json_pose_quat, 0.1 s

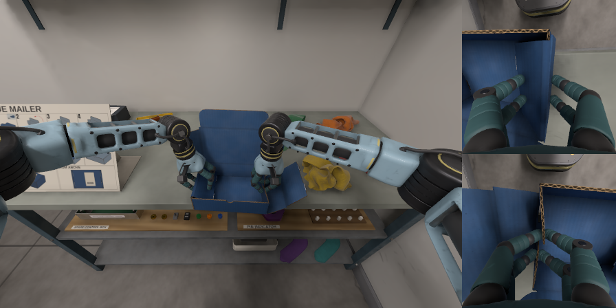R 511 -111 872, 0 0 -100, -2 100 0, 0, tips 19 0 128, 19 13 130, -19 4 128, -19 -10 130. L 525 101 866, -1 -23 -97, 6 97 -23, 38, tips 19 25 130, 19 -29 130, -19 -28 130, -19 25 130. Base. Camera 138 0 1330, 76 0 -65, 0 -100 0
{"right": {"position": [0.511, -0.111, 0.872], "rotation": [0.000, 0.010, -1.000, 0.001], "gripper": 0.000, "thumb": [0.019, 0.000, 0.128], "index": [0.019, 0.013, 0.130], "middle": [-0.019, 0.004, 0.128], "ring": [-0.019, -0.010, 0.130]}, "left": {"position": [0.525, 0.101, 0.866], "rotation": [0.003, -0.031, -0.993, 0.114], "gripper": 0.038, "thumb": [0.019, 0.025, 0.130], "index": [0.019, -0.029, 0.130], "middle": [-0.019, -0.028, 0.130], "ring": [-0.019, 0.025, 0.130]}, "base": [0.000, 0.000, 0.000]}

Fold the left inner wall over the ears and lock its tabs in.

{"right": {"position": [0.511, -0.111, 0.871], "rotation": [0.001, 0.009, -1.000, 0.001], "thumb": [0.019, 0.010, 0.121], "index": [0.019, 0.003, 0.126], "middle": [-0.019, -0.007, 0.122], "ring": [-0.019, 0.002, 0.125]}, "left": {"position": [0.525, 0.103, 0.858], "rotation": [0.002, -0.031, -0.999, 0.018], "gripper": 0.032, "thumb": [0.019, 0.023, 0.129], "index": [0.019, -0.026, 0.130], "middle": [-0.019, -0.024, 0.130], "ring": [-0.019, 0.020, 0.129]}}
